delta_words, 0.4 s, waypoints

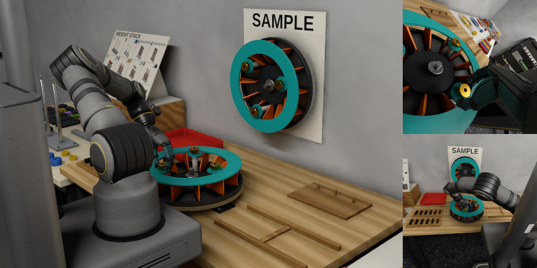R -132 517 1304, 0 100 0, 66 0 -75, 44, tips 14 11 104, 17 67 105, 3 67 105. Base. Camera 1430, -1 31 95, 100 4 0

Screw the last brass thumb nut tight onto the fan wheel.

R left 1 up 29 near 3 tipaway 0 close 1t499501500i500500500m500500501 B500500500
